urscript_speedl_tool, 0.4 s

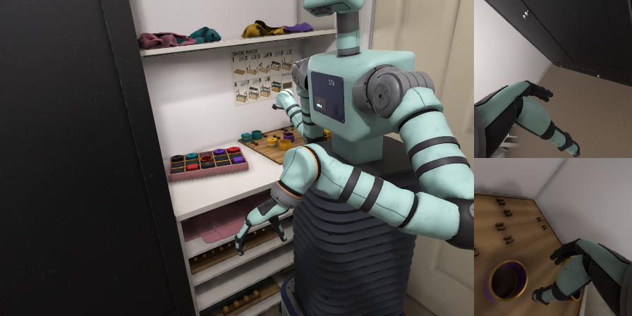R 282 500 1512, 3 100 -4, 75 1 66, 58, tips 12 4 105, 18 74 105, 3 74 105. L 17 427 508, 0 100 0, 97 0 24, 81, tips 13 10 103, 18 -89 104, 3 -90 105. Base. Camera 590, -4 40 92, 100 9 0

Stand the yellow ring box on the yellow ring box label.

speedl(in_tool([-0.108, 0.130, 0.007, 0.03, 0.07, 0.70]), a=5) # right
rq_move(70) # right
set_thumb([0.000, 0.000, 0.000]) # right
set_index([0.000, 0.000, 0.000]) # right
set_middle([0.000, 0.000, 0.000]) # right
speedl(in_tool([0.000, 0.000, 0.000, 0.00, 0.00, 0.00]), a=5) # left
rq_move(0) # left
set_thumb([0.000, 0.000, 0.000]) # left
set_index([0.000, 0.000, 0.000]) # left
set_middle([0.000, 0.000, 0.000]) # left
set_base([0.000, 0.000, 0.000])
